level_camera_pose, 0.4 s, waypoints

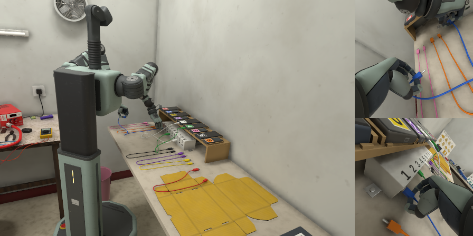R -78 626 1500, 15 99 5, 50 -3 -86, 6, tips 14 25 91, 15 49 92, 6 38 53, -8 36 47. L -334 575 1546, 13 99 -11, -61 -1 -79, 3, tips 15 -27 90, 15 -48 92, 6 -37 53, -8 -36 47. Base. Camera 647, 3 33 94, 100 -8 0
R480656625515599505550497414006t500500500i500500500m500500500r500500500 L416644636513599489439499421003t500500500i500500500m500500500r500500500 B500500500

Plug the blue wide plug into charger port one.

R481656626515599506550498414000t502517491i504484489r500499501 L416644636513599489439499421000t500495498i501505498
